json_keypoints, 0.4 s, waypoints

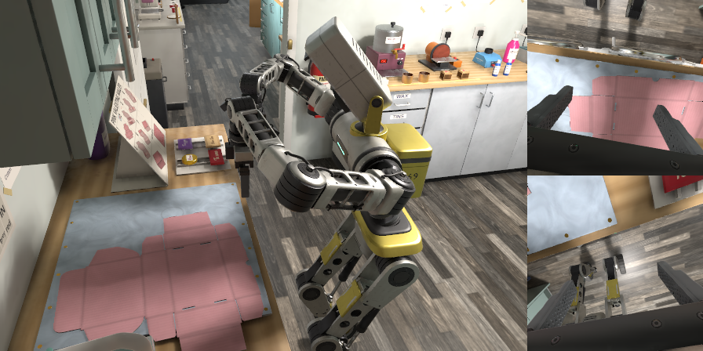R 351 -200 159, 0 0 -100, 0 -100 0, 110. L 399 67 196, 0 0 -100, 0 100 0, 110. Base. Camera 460 1032 842, -10 -83 -55, -99 11 1
{"right": {"points": [350.9, -199.8, 278.8, 350.7, -134.8, 158.8, 350.8, -264.8, 158.8]}, "left": {"points": [398.9, 66.9, 315.8, 398.7, 131.6, 195.6, 399.0, 1.6, 196.0]}, "base": [0.0, 0.0, 0.000]}

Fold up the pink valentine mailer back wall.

{"right": {"points": [350.0, -201.3, 278.9, 350.0, -136.2, 159.0, 350.0, -266.2, 158.9]}, "left": {"points": [398.4, 65.9, 315.8, 398.3, 130.8, 195.7, 398.6, 0.8, 195.8]}, "base": [1.8, 0.0, 0.076]}
